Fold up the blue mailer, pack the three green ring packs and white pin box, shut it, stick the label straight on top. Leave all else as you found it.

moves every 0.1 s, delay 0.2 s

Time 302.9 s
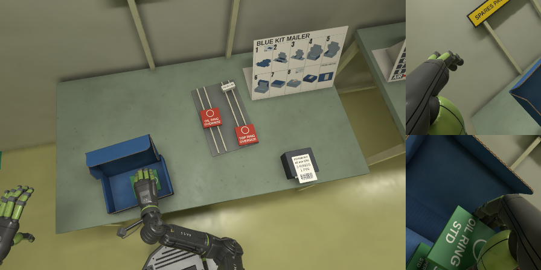C570 R441751293488593536471462588086t515494624i521597627m504593626r488593622l472594608e520748232 L375695262514581557484559421096t515536606i521370607m504369608r488369604l470376584e342712157

R498528509482500495500e493487522
R500534506483500495500e492491514
R501533503486500496500
R501524501493500498500
R501512500
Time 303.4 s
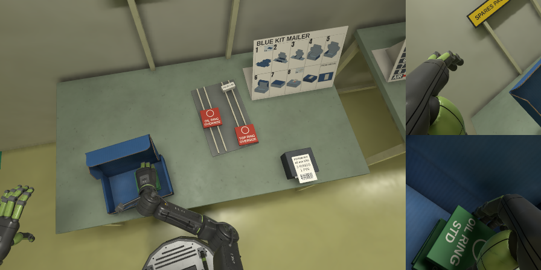C570 R440770298499600504469496595086t516494624i521597627m504593626r488593622l472594608e515743241 L375694262514581557484559421096t515536606i521370607m504369608r488369604l470376584e342712157

R501504499
hold
hold
hold
hold
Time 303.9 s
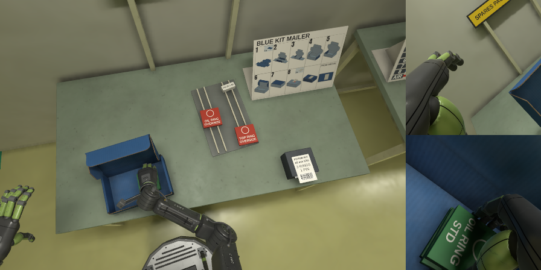C570 R440775298500600500469500595086t516494624i521597627m504593626r488593622l472594608e515743241 L375694262514581557484559421096t515536606i521370607m504369608r488369604l470376584e342712157

hold
hold
Rt498514502m501492500
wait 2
R501498500e496502497
Re489508488
Re482511479
Re479511476
Re478510476
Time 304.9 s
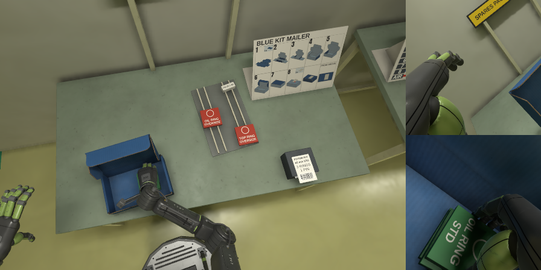C570 R440775299500600500469500595086t515494624i521597627m504594626r488593622l472594608e511746236 L375695262514581557484559421096t515536606i521370607m504369608r488369604l470376584e342712157

Re478508477
hold
hold
Re497500498
hold
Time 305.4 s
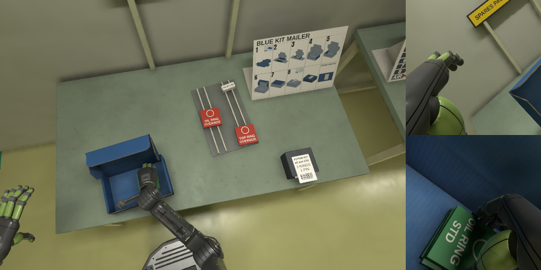C570 R440775299500600500469500595086t515494624i521597627m504594626r488593622l472594608e504749227 L375694262514581557484559421096t515536606i521370607m504369608r488369604l470376584e342712157

R501499499
Rt498510502m500493500r500497500
R501499499t499503501m500498500r500499500
Rt500499500i500501500m500501500r500501500l500501500
Rt500498499i500503499m500503500r500503500l500503499
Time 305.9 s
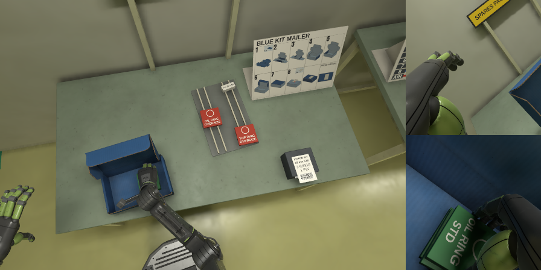C570 R440775299500600500469500595087t515493624i521597627m504594626r488593622l472594608e503749226 L375694262514581557484559421096t515536606i521370607m504369608r488369604l470376584e342712157

Rt500496499i500505498m500505500r500505500l500505498
Rt500493497i500509496m500513498r500511499l500511494
Rt500495498i500511495r500510499
Rt500498499i500509496m500507499r500508499
R501496499i500504498
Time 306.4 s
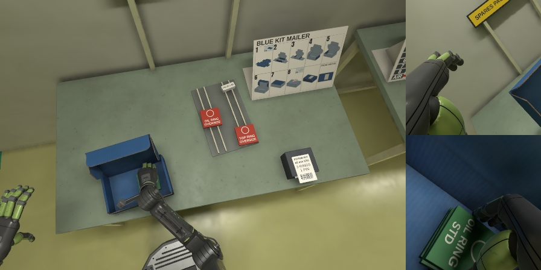C570 R440775299500600500469500595096t515487622i521601626m504604625r487603622l472601604e503749226 L375694262514581557484559421096t515536606i521370607m504369608r488369604l470376584e342712157

R501481499504500501500e508498509
R502466498508500502500r500501500e517496516
R503465497511500504500e522497513
R503471494514500505500e523499507
R503476493515500505500i500505498e524500504
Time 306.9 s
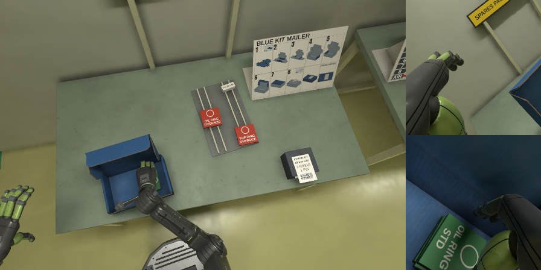C570 R440766298498600508469491595096t515486622i521603625m504608625r487608621l472604603e507748230 L375694262514581557484559421096t515536606i521370607m504369608r488369604l470376584e342712157

R503477491515500505500e524499504
R506470483516500506500e523499501
R509462476516499506500e520503492
R515459476515498505500e517505486
R521458482513496505500e522502490
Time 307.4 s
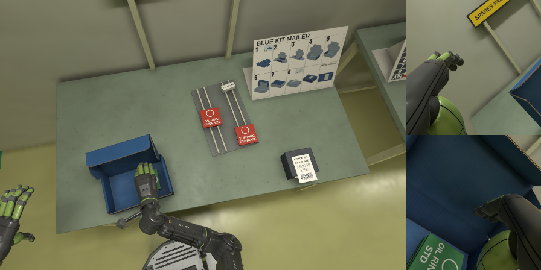C570 R442748292487591540472458586096t515486622i521604625m504608625r487609621l472604602e522749231 L375694262514581557484559421096t515536606i521370607m504369608r488369604l470376584e342712157

R530463494509492504500e535493503
R537467506504489502500
R541469511502488501500
R542468512502487502500
R541468511502487502500
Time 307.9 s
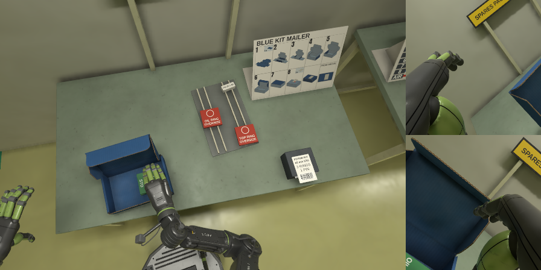C570 R458728290475583549462444574096t515486622i521604625m504608625r487609621l472604602e543743232 L376694262514581557484559421096t515536606i521370607m504369608r488369604l470376584e342712157

R541468510502487502500
R541468510502487502500
R541469510502487502500
R541469510502488502500
R538471509502489502500
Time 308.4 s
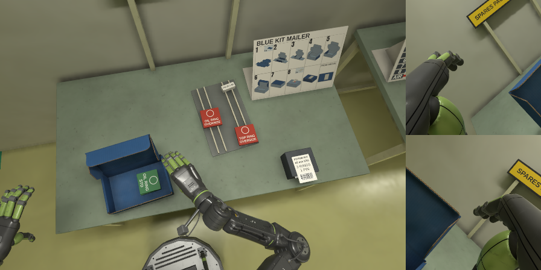C570 R479712296460580545447440560096t515486622i520604625m504608625r487609621l472604602e577716232 L376694262514581558484559421096t515536606i521370607m504369608r488369604l470376584e342712157

R523479506502492501500e526443487
R507491502
hold
hold
hold
